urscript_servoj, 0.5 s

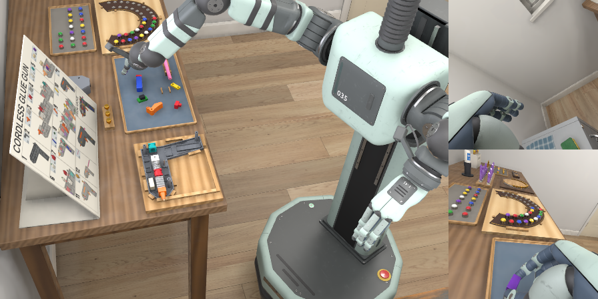R joints 121 25 -14 82 48 -17 104, 433 -617 59, 33 -41 -85, -81 -58 -4, 8, tips 12 25 104, 13 53 105, 5 37 53, -9 36 47. L joints 170 61 50 120 79 -17 -37, 418 308 306, 0 0 -100, -100 0 0, 81, tips 13 10 103, 18 -89 104, 3 -89 105, -11 -90 102. Torso joints 665. Base. Camera 1007 569 1096, -44 -53 -73, -80 60 4
servoj([2.1117, 0.4435, -0.2439, 1.4299, 0.8352, -0.2988, 1.8225]) # right
rq_move(230) # right
set_thumb([0.012, 0.025, 0.104]) # right
set_index([0.013, 0.053, 0.105]) # right
set_middle([0.005, 0.037, 0.053]) # right
set_ring([-0.009, 0.036, 0.047]) # right
servoj([2.9753, 1.0610, 0.8667, 2.0869, 1.3840, -0.2908, -0.6452]) # left
rq_move(0) # left
set_thumb([0.013, 0.010, 0.103]) # left
set_index([0.018, -0.089, 0.104]) # left
set_middle([0.003, -0.089, 0.105]) # left
set_ring([-0.011, -0.090, 0.102]) # left
set_torso([0.665])
set_base([0.000, 0.000, 0.0000])

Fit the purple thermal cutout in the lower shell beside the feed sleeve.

servoj([2.1962, 0.2716, -0.1288, 1.6495, 0.8811, -0.2727, 1.9197]) # right
rq_move(255) # right
set_thumb([0.013, 0.032, 0.102]) # right
set_index([0.014, 0.046, 0.103]) # right
servoj([2.9748, 1.0616, 0.8665, 2.0879, 1.3834, -0.2897, -0.6446]) # left
set_base([0.000, 0.000, 0.0002])
